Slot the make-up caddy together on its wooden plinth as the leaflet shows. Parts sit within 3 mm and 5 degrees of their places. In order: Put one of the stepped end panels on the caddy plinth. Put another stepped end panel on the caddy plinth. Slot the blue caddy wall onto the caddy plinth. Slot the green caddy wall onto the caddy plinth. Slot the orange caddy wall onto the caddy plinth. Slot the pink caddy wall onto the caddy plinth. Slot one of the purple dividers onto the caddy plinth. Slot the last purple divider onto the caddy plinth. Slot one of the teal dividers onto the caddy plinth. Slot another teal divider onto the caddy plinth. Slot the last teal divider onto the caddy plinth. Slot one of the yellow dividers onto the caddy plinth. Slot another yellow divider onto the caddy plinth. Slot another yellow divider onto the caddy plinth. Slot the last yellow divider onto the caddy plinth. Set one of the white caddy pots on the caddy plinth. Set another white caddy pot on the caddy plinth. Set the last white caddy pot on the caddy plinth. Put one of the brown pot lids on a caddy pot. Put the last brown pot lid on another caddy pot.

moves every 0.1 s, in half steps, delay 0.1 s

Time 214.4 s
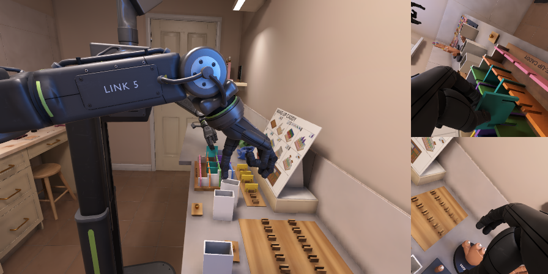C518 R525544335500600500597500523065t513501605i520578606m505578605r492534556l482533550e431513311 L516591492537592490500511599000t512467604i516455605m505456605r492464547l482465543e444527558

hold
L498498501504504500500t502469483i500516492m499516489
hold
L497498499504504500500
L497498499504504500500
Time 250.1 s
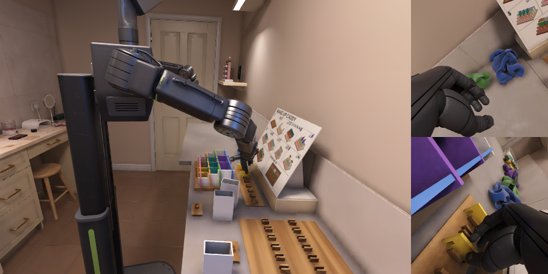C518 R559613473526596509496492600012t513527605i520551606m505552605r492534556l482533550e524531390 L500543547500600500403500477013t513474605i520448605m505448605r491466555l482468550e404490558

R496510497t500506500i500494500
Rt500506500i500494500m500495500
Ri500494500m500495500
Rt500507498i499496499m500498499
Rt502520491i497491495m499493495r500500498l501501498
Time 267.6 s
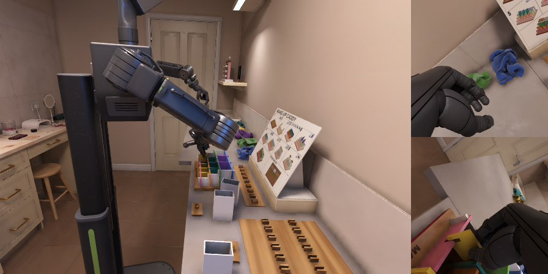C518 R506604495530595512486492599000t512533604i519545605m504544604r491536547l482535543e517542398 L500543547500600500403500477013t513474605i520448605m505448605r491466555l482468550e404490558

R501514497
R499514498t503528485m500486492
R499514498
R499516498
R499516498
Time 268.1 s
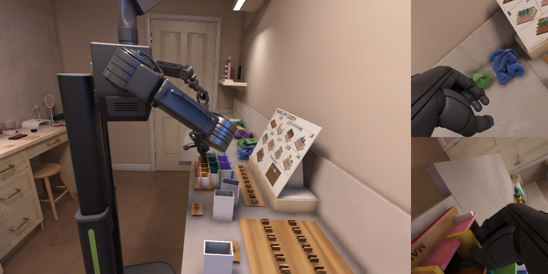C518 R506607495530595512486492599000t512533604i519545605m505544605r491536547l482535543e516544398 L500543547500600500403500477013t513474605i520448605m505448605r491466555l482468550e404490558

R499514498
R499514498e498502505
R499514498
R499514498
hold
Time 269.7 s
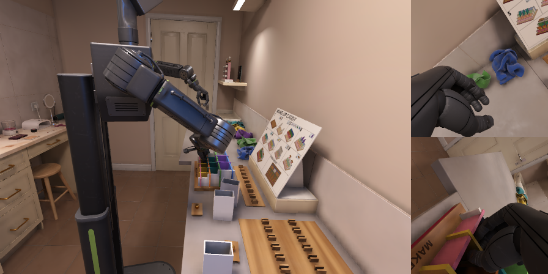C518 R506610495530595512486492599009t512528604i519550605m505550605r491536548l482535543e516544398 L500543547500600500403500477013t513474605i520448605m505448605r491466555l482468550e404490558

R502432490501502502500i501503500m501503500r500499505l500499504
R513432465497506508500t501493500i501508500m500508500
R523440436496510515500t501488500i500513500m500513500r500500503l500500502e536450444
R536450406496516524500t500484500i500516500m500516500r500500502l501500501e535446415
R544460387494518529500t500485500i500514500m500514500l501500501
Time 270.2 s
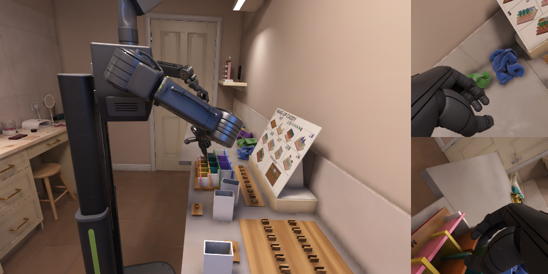C518 R508598490527596511489492599026t513521604i520559606m505559605r492535553l481533548e521538393 L500543547500600500403500477013t513474605i520448605m505448605r491466555l482468550e404490558

R548468376496520533500m500509500r500500501l500500501
R548474372496522535500r500500501l500500501
R549478369496522535500
R549482369496522535500r500499501
R551488368499522536500
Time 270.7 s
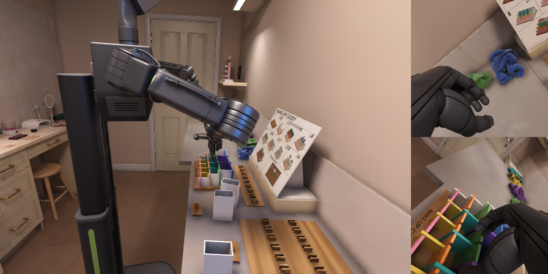C518 R517591465505600505505494600054t513506604i520572606m505573605r492534555l482533549e524527368 L500543546500600500403500477013t513474605i520448605m505448605r491466555l482468550e404490558

R551492368501522535500l500500501e478434396
R552498365501522535500
R551502368503522534500
R547510379504522531500
R541518393505520529500
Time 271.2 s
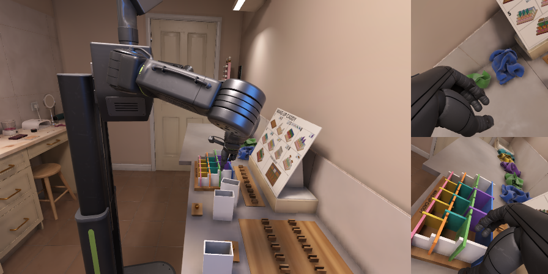C518 R527590437481598506521498598055t513505604i520573606m505573605r492534556l482533550e519515346 L500543547500600500403500477013t513474605i520448605m505448605r491466555l482468550e404490558

R530526422503514521500
R518526449503508512500
R509520476
R502510490
hold
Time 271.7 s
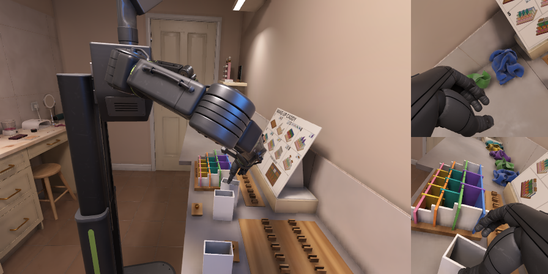C518 R533594422468594511531499595055t513505604i520573606m505573605r492534556l482533550e512518337 L500543546500600500403500477013t513474605i520448605m505448605r491466555l482468550e404490558

hold
hold
hold
R498512501498500501500
R499524503t500504500i500498500m500497500
R499530503t500506500i500496500m500495500
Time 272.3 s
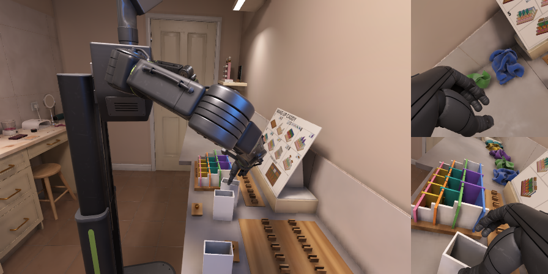C518 R533596422468594511531500595055t513506604i520573606m505573605r492534556l482533550e513519338 L500543546500600500403500477013t513474605i520448605m505448605r491466555l482468550e404490558

R500528500t500506500i500496500m500495500
R499518498t500505500i500495500m500495500
Rt500504500i500495500m500495500
R496502497t500504500i500495500m500495500
Rt500504500i500495500m500495500
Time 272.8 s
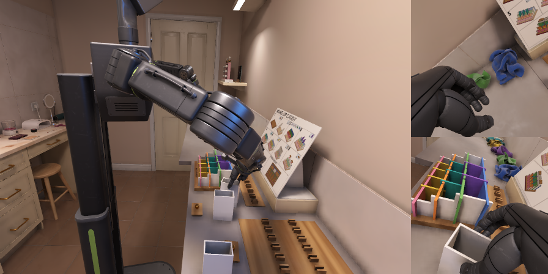C518 R534600422468594510531500595040t513513604i520565606m505565605r492534556l482533550e513521339 L500543546500600500403500477013t513474605i520448605m505448605r491466555l482468550e404490558

Rt500499500i500494500m500500499
Rt500504499i500498499m500498499
Rt501513498i499496499m500495499r500500498l501500498
Rt501520496i499493498m500492498
Rm500492498r500500497
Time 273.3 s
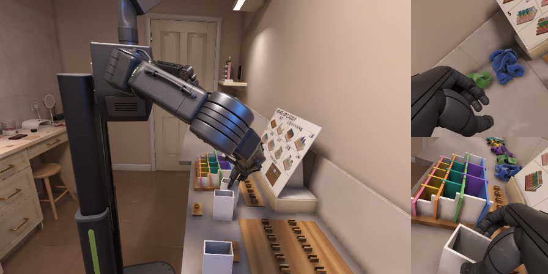C518 R534601422468594510531500595037t513514604i520563605m505563605r492534555l482533549e513521339 L500543547500600500403500477013t513474605i520448605m505448605r491466555l482468550e404490558

R499496498t501519497i499491499m500491498l500500498
R499482498t502518497r500500498
R498464501r500500498l501500498
R499440503i499490498m499490497r500500498l501501498e501466488
R503418505500502500500e503454488
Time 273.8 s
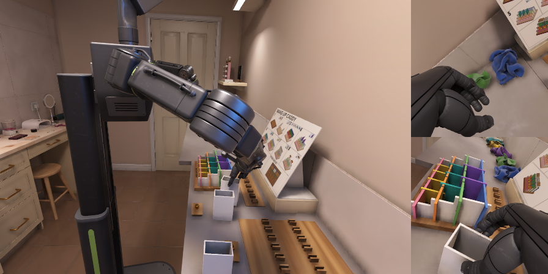C518 R534597422468594510531500595036t513515604i520563606m506563605r492533551l482533546e512520338 L500543546500600500403500477013t513474605i520448605m505448605r491466555l482468550e404490558

R513400518501510502500r500500498l500500498e508446494
R527390538501518502500
R539394561500528500500
R550406578500536500500t501519496r500501499l500501499
R554422592500542500500
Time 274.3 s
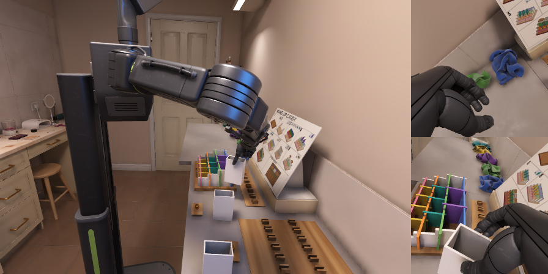C518 R540575431469594515545501590036t513514604i520563605m505563605r492534549l482534544e517507340 L500543546500600500403500477013t513474605i520448605m505448605r491466555l482468550e404490558

R554438601502546499500
R545452605502548499500
R533462604502548499500r500501499l500500499
R520472603502550499500e537494589 Le503504501
R506480603502550499500e532508591 Le503502501
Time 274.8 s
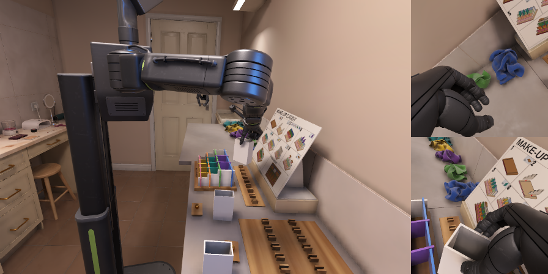C518 R550564454476594524572501569036t513514604i520563605m505563605r492535548l482535543e526501357 L500543547500600500403500477013t513474605i520448605m505448605r491466555l482468550e404490558

R491488604502550499500e528518597
R477494601501550497500r499501499
R461498602503550496500
R448504601504550498500
R435512601502550499500e501540630
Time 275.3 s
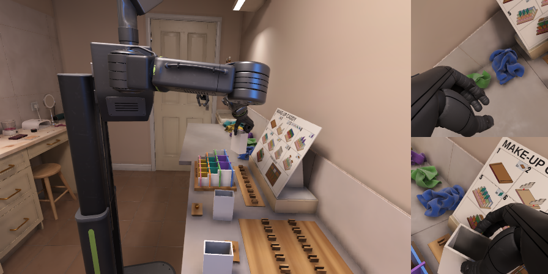C518 R546563474485594530590500543036t513514604i520563605m505563605r491536547l482535543e530505374 L500543547500600500403500477013t513474605i520448605m505448605r491466555l482468550e404490558

R427518598502548499500e491538637
R423526591502544499500e481528639
R428534578502540499500e474514629
R446536554502528499500e476496604
R466534531500518500500e480490571
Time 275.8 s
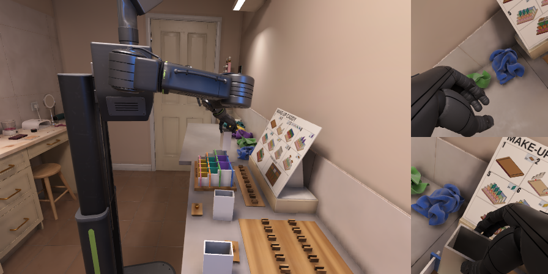C518 R531569495497594534600500509036t513514604i520563605m505563605r491536547l482535543e527511406 L500543547500600500403500477013t513474605i520448605m505448605r491466555l482468550e404490558

R484522512e489490538
hold
hold
Rt500519496
hold
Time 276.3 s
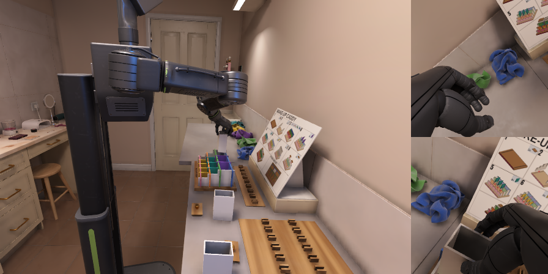C518 R529572497498594534600500505036t513514604i520563605m505563605r491536547l482535543e526510410 L500543546500600500403500477013t513474605i520448605m505448605r491466555l482468550e404490558

hold
R497512499501500497500e496520502
R497528499e493542499
R499544498e490554498
R499554498e488560497
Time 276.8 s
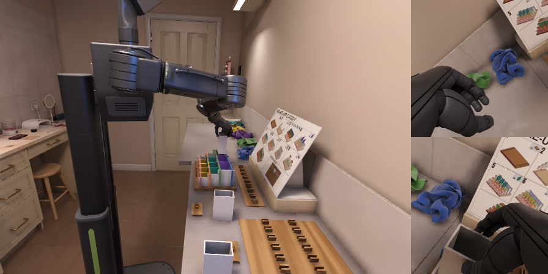C518 R529576498499594534600499506036t512514604i520563605m505563605r491536547l482535543e525515410 L500543547500600500403500477013t513474605i520448605m505448605r491466555l482468550e404490558

R499562498500498500500e484564499
R498564496e482562500
R498564496e479562499
R498562496e477562498
R498554496e478556499
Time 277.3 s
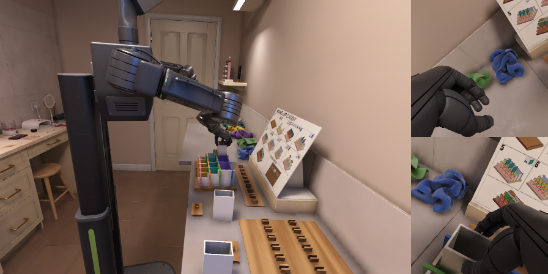C518 R529589498498594534600499506036t512514604i520563605m505563605r491536547l482535543e522525410 L500543547500600500403500477013t513474605i520448605m505448605r491466555l482468550e404490558

R498542496e481544498
R498524496
hold
hold
hold
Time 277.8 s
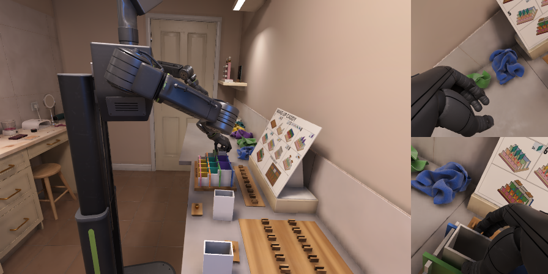C518 R529596498498594534600499506036t512514604i520563605m505563605r491536547l482535543e519534409 L500543547500600500403500477013t513474605i520448605m505448605r491466555l482468550e404490558

Rt501514498i500493499m500493498
R498496496t500505500i500498500m500498500
Rt500499500i500501500m500501500
R499496498t500499500i500501500
Rt500499500i500502500m500502500
R499494498t500498500i500503500m500502500
R498482496t500495500i500506500m500505500r500499501l500500501
R503468492t500498500i500503500m500503500r500498502l500499502
